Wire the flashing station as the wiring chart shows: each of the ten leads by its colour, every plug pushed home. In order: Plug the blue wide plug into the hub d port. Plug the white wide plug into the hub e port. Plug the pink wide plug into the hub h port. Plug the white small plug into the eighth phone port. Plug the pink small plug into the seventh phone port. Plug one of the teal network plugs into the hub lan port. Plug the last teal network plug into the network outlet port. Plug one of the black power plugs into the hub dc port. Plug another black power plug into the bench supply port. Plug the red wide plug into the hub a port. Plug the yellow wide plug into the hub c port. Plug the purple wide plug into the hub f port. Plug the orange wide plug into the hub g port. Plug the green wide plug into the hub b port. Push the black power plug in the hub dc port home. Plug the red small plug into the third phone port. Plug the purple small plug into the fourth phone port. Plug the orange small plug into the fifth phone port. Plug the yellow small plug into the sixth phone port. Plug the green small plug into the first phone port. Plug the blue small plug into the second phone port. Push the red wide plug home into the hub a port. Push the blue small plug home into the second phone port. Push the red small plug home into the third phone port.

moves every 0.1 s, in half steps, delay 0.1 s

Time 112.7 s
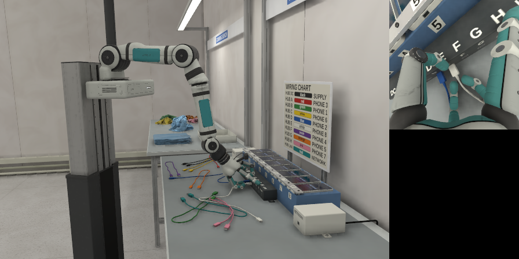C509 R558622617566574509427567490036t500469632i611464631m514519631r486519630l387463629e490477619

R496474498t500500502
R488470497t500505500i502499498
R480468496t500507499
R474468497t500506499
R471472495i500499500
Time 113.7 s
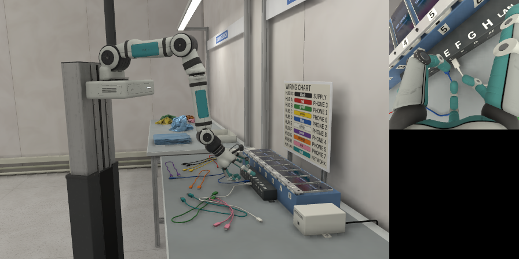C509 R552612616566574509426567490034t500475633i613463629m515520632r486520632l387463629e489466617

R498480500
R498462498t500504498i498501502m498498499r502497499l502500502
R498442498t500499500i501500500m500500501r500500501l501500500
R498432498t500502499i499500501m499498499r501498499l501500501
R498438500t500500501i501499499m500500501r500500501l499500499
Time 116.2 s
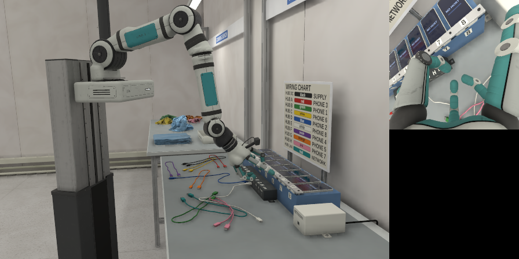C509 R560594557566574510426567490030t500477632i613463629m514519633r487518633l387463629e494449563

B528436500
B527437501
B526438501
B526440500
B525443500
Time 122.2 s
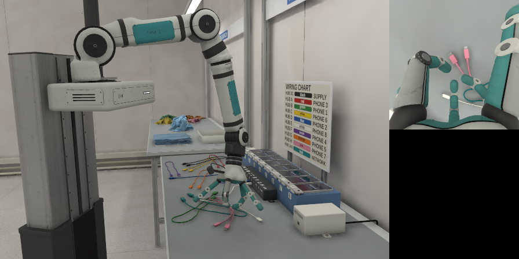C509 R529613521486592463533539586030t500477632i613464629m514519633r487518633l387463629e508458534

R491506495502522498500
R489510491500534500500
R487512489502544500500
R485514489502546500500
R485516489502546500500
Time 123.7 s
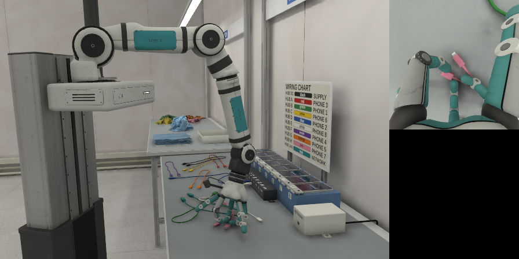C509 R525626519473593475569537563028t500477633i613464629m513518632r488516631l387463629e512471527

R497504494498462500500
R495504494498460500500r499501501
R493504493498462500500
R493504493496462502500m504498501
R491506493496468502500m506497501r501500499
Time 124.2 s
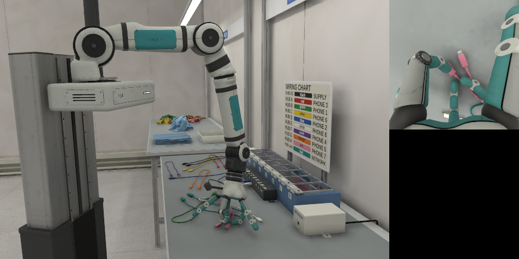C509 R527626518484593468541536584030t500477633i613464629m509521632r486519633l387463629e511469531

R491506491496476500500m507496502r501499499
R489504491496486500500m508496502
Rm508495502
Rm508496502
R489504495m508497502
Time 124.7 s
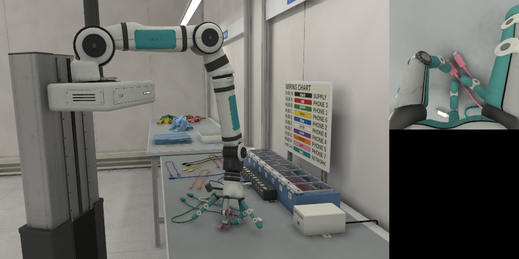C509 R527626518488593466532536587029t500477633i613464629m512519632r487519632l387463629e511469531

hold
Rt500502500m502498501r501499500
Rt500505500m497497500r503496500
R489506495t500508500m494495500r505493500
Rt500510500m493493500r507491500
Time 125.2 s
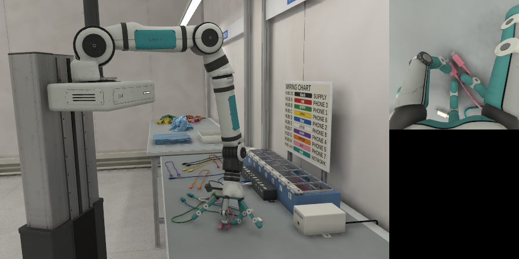C509 R527626518488593466532536587025t500480633i613464629m513516633r487517633l387463629e511469532

Rt500501499i499500501m498498499r501499499l501500501
Rt500503498i495501504m496495497r502498498l505502505
Rt500503498i494502505m496494496r502498498l506502505
Ri494502505l506502506
Ri494502505l506502505
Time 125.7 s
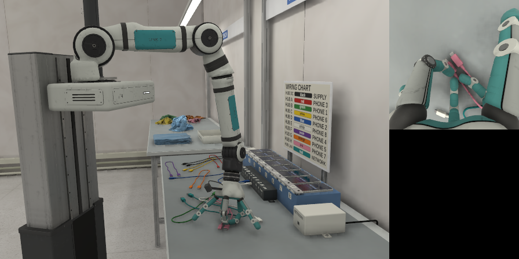C509 R527627518487593466532536588012t500488631i608465633m510514633r492511631l392465633e511469532

Ri494502505l506502505
Ri494502505l506502505
Ri494502504l504501503
Ri497501502l501500500
hold
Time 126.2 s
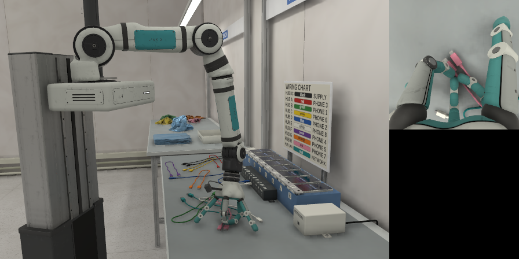C509 R527627518487593466532537588009t500490630i600467640m509512632r493509631l399467639e511469532

Ri498501501
Rl497499498
Ri498501501
Ri497501501
Ri497501501
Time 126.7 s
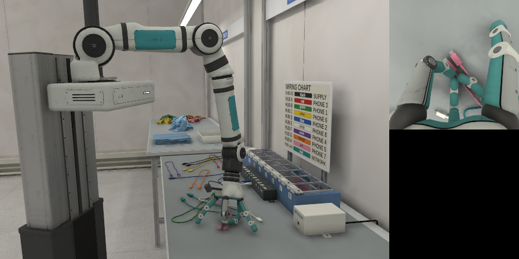C509 R527627518487593466531537588009t500490630i597469641m509512632r493509631l400467640e511469532

Ri497501501
hold
hold
hold
hold
hold
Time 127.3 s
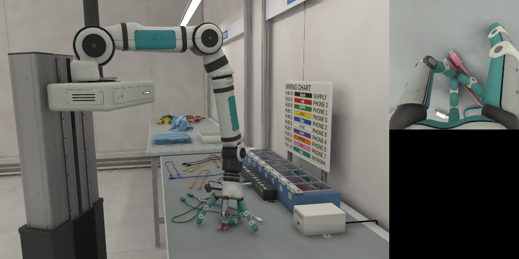C509 R527627518487593466531537588009t500490630i593470643m509512632r493509631l398467639e511469532

hold
hold
hold
hold
hold
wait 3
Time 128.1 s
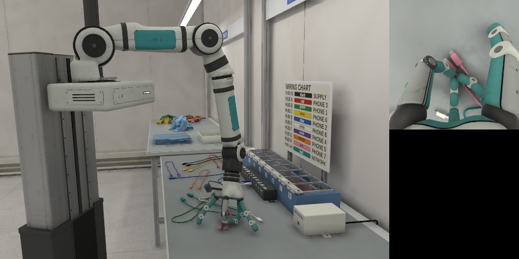C509 R527627518487593466531537588009t500490630i593470643m509512632r493509631l398467639e511469532

hold
hold
hold
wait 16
R495504494
hold
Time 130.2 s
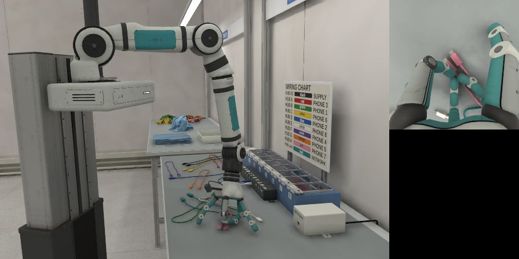C509 R527627518487593466531537588009t500490630i593470643m509512632r493509631l398467639e511469532

hold
Rm497497499
hold
hold
hold
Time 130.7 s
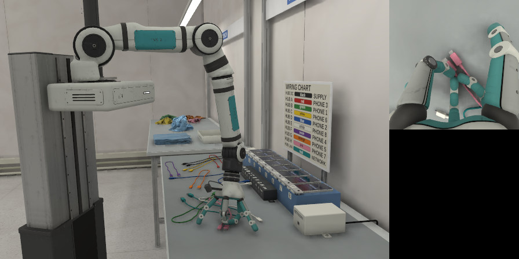C509 R527627518487593466531537588008t500490630i593470643m509512632r493509631l398467639e511469532

Rt500499502i520494486m500501500r499501502l489496490
Ri519494487m499500500
Rt500501500i513496491m498498499r500499500l492498493
Rt500502498i497501503m498497498r501498498l499500499
Ri494502505m497497498l502501502
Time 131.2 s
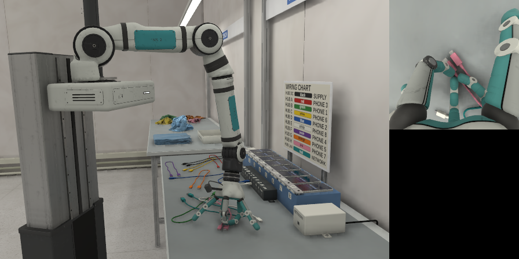C509 R527627518487593466531537588010t500489632i610465632m509512632r493510632l392465634e511469532

Ri494502505r501498499l503501503
R495504492i494502505r501499500l502501502
Ri494502504l502501502
R495498492i495501503
R495490494i499500501
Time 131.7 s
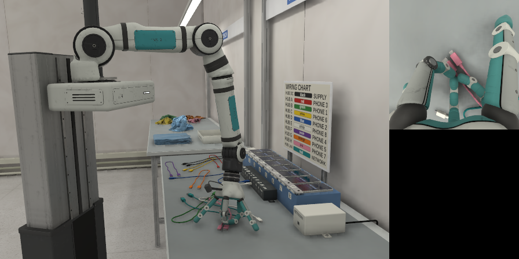C509 R527627518487593466531537588007t500491630i602467639m509512632r494508631l396467637e511469532

R495480494i497501501l501500500
R498472498t500501500l501500500
R498464500t500498503i512496490m499499502r500501502l489496491
R496462500t500499502m500500501r500501501l489496491
R498476500t500501500i513496490m499498499r502499499l496499497
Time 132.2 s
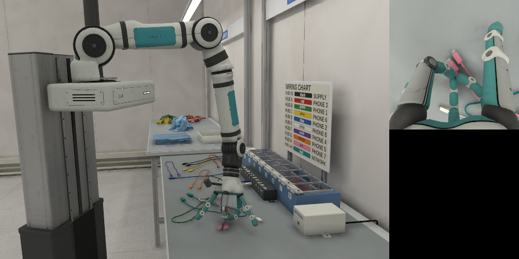C509 R526621517487593465531537587005t500491631i596469642m507510631r494508631l397467637e510464532

R498492498t500499501i507497493m499499500r500501501l497499497
Ri503499497r500501501l497499497
Rl496499496
R498496500t500497500m500501500r499502500
R501488508t500494500i501500499m502504500r497505500l496499496
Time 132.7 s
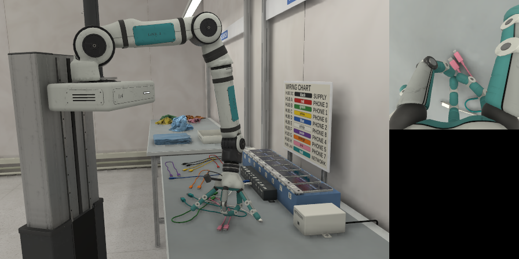C509 R526618517487593465531538587007t500489633i612464630m507510633r493508633l390464632e510461532

R504480516t500491500m504506500r496507500l496499496
R506476520t500490500m506508500r494509500l496499496
R506478518l496498496
R501486510
hold
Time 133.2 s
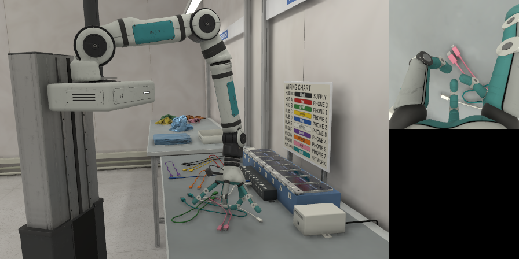C509 R528613522488593465531538587028t500477633i613464629m513517633r487518632l390464632e508457534

hold
hold
R520498498501500490500
R542496496500500480500
R562494494501498470500
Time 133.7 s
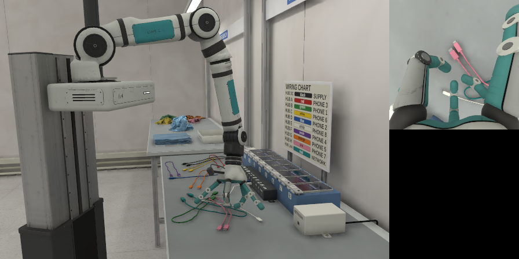C509 R532613522492593465533536587030t500477632i613464629m514518633r486519632l388463630e508457534

R576496493500498462500
R578496492500498460500
R574498493500496462500
R550516497499496474500
R520534500
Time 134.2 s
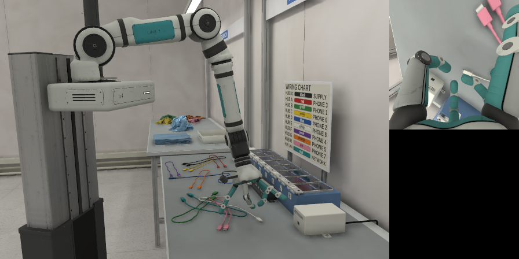C509 R552613520523591465541524588030t500477632i613464629m514518633r486519632l388463630e509458533

R502534500500500496500
R496524498
R486514501
R474506503
R468500505
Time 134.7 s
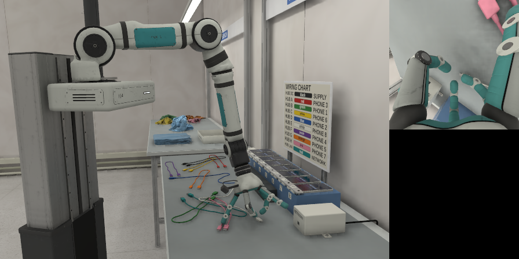C509 R552620521526590465541523588030t500477632i612464629m514518633r486519632l388463630e510466534

R466500505
R466498505
R466492503i505499496
R476472500500500500500
R486454499500500504500i501500499
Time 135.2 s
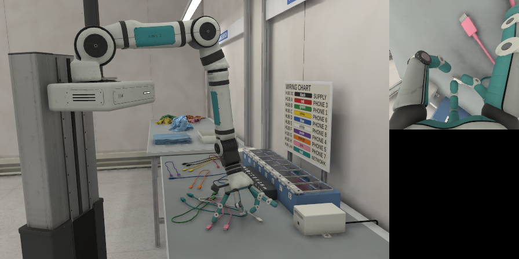C509 R544617522526590465541523588030t500477633i614463628m514518633r486519632l388463630e508461537

R478464496499498514500
R461484494499498526500
R453494495497498534500
R451498497498496536500
R453500497497496534500
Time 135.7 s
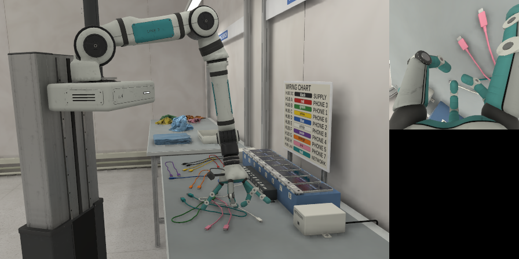C509 R535613521507593464534532589030t500477633i613463629m514518633r486519632l388463630e507455536

R459498496497496528500
R470498497498498520500
R484498498499500512500
R494498499500500504500
hold
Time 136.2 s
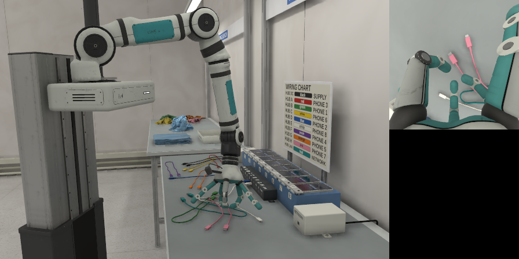C509 R527613521489592462524539589030t500477633i613463629m514518633r486519632l388463630e508457535

hold
R497516488
R494532480502502500500
R492540477
R492540477502502498500
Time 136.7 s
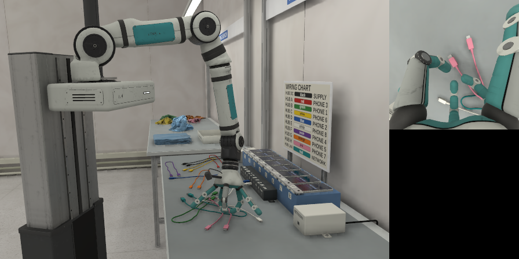C509 R526618519489592463525538589030t500477633i613463629m514518633r486519632l388463630e509460534

R494534484
R497524492
R496520496
R498518498
R498512498
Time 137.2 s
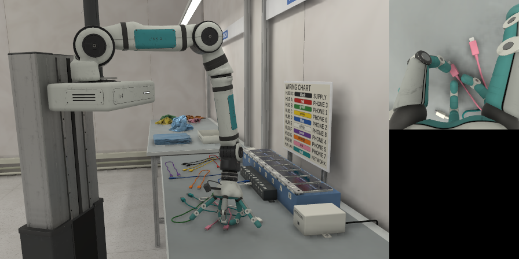C509 R526626516490593464526538589030t500477633i613463629m514518633r486519632l388463630e510468532

hold
R498504498500500500500
Rm499503501r500502502
hold
Rt500502500m498501501r501501502l499500499
Rt500505500m496498501r503498501
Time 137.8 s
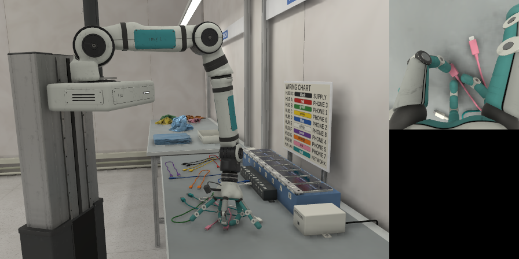C509 R526627516490593465526537589028t500477633i613463629m514517632r487517632l388463630e511469531

R496506496t500508500m494495501r505495501
R496506496t500510500m492493500r506493500
Rt500501499i499500502m497500499r502499499
Rt500503498i496501504m497498498r504497498l501501501
Rt500503498i494502505m497498498r503497498l504501503
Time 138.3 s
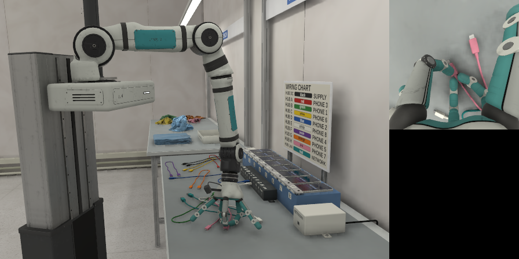C509 R526627516490593465526536589013t500486632i613463628m509511633r490512633l390464631e511469532

Ri493502506l505502505
Ri494502505r503497499l504501504
Ri497501502l502501502
hold
Rl502501501
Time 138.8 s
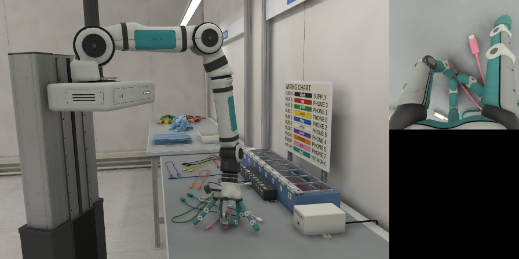C509 R526627516490593465526537589009t500489630i602467638m509510632r491510632l396466637e511469532

R495504494i502499499l501500501
Ri503499498l501500501
Rl503501502
Rl502500501
Rl501500500
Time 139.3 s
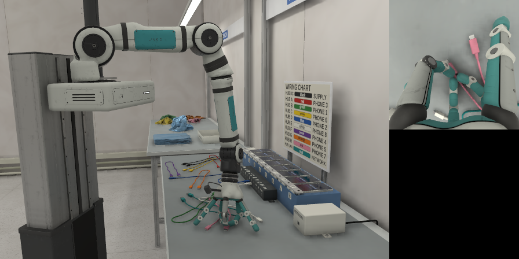C509 R526627516490593465526537589009t500489630i601467639m509510632r491510632l398467639e511469532

Rl496499497
hold
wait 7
R493502495
R493496495
R496488496
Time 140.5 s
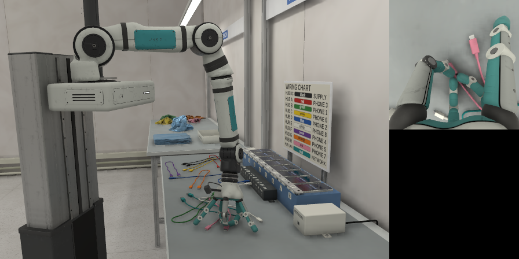C509 R526627516490593465526537589009t500489630i602467639m509510632r491510632l402468641e511469531

R498478498t500501500m497499499
R498470498
R496464498
R498462498m497498498r503498498
R498476500
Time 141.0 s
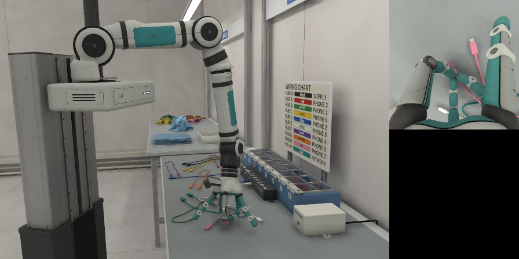C509 R526620516490593464526537589008t500490630i602467639m509510632r491510632l402468641e510461531

hold
R498498498
hold
hold
hold
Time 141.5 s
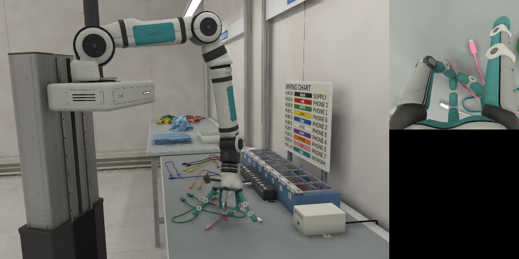C509 R526618516490593464526537589008t500490630i602467639m509509632r491509632l402468641e510461531

hold
R506478503496496500500
R515456507492490503500
R519440510488486503500
R521434512486484503500
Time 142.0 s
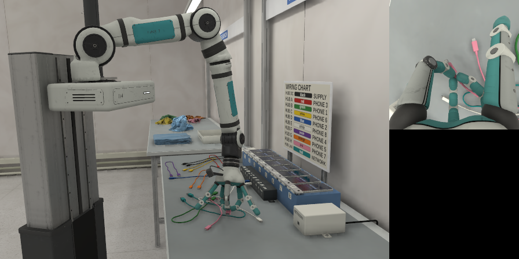C509 R528612517490591460521541589008t500490630i602467639m509509632r491509632l402468641e508457533

R523430510488484501500
R525430506488482501500
R526430501490480501500
R526430499492480501500
R526430497494478501500
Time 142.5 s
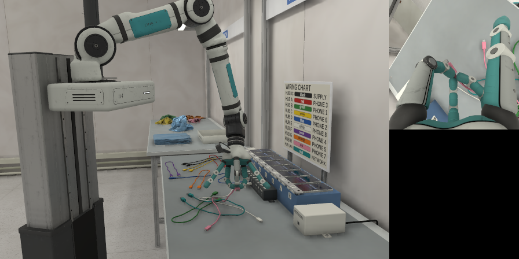C509 R536592519497586449505551586008t500490630i602467639m509509632r491509632l401468641e503445537

R526430495494478501500
R525432493496478498500
R527432493496478498500
R527430493494478501500
R526430495494478499500
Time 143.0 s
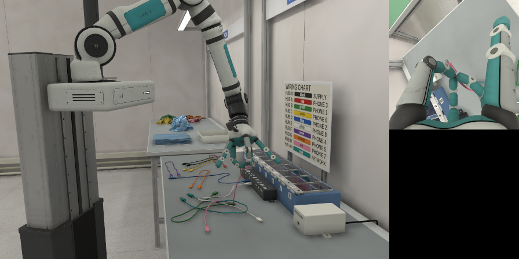C509 R545573518509584446486555583008t500490630i602467639m509509632r491509632l401468641e497431535

R522440496496480498500
R518450496496484498500
R510472495498490498500
R502490498
hold
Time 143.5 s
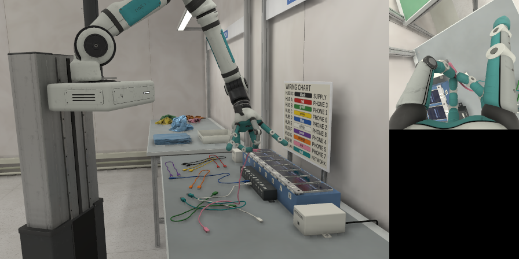C509 R550561517518582445475557578008t500490630i602467639m509509632r491509632l401468641e491421532

hold
hold
hold
hold
R496500498
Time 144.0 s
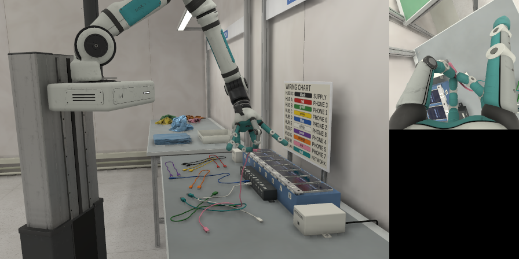C509 R550561517518582445475558578008t500490630i602467639m509509632r491509632l401468641e491421532

hold
R496498498
hold
hold
hold
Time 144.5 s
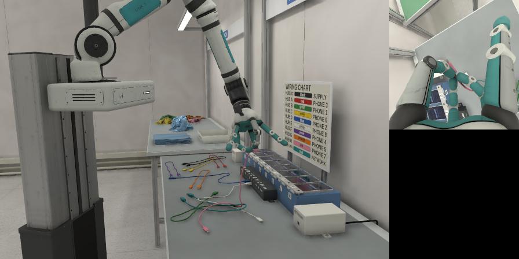C509 R550561517518582445475558578008t500490630i602467639m509509632r491509632l401468641e491421532

hold
hold
hold
R498500498
R498516500500490500500
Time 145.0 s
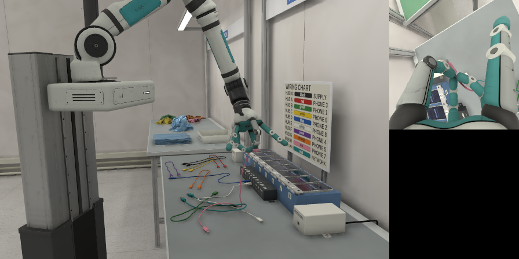C509 R550561517518582445475558578008t500490630i602467639m509509632r491509632l401468641e491421532

R498534504500478500500
R499554508500466500500
R499568510500458500500
R499574512500454500500
R497576514502452500500
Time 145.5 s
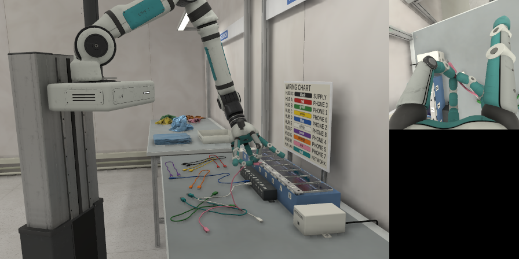C509 R551575519532582452454558567008t500490630i602467639m509509632r491509632l401468641e495428534

R496576517502452498500
R494574521502452498500
R491566533502452500500
R486556546502452500500
R480548558502452498500
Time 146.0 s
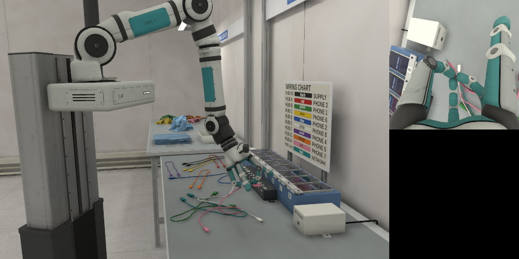C509 R550596527549582471429557540008t500490630i602467639m509509632r491509632l401468641e502442537

R476540567502454498500
R475534571502456500500
R475532573502460500500
R475528575500466500500
R473522577500472500500
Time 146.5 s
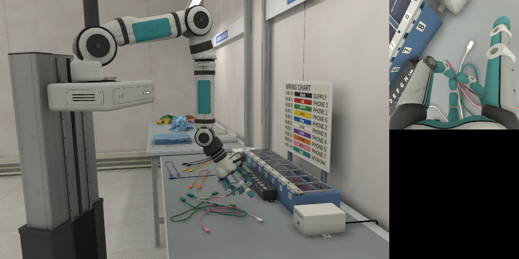C509 R544607547557582493418557509007t500490630i602467639m509509632r491509632l401468641e502453546

R471518577502478500500
R475514577502482498500
R477514577502482500500
R484516578502482500500
R499520576500484500500
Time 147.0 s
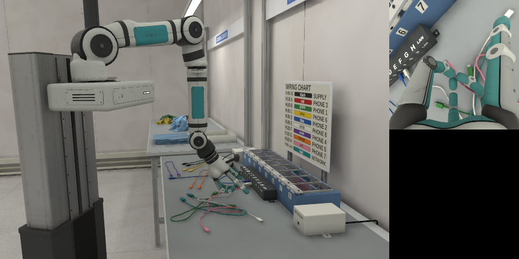C509 R538612569557582505418557492007t500490630i602467639m509509632r491509632l401468641e495459559

R517522573500484500500
R532524561502486500500
R541524546502490500500
R543520528500494500500
R540518514
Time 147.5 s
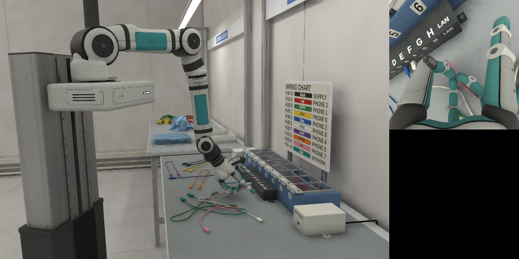C509 R546619587556582512420558483007t500490630i602467639m509509632r491509632l401468641e493468564

R537516506502498500500
R532514503
R520508502
hold
R498496498
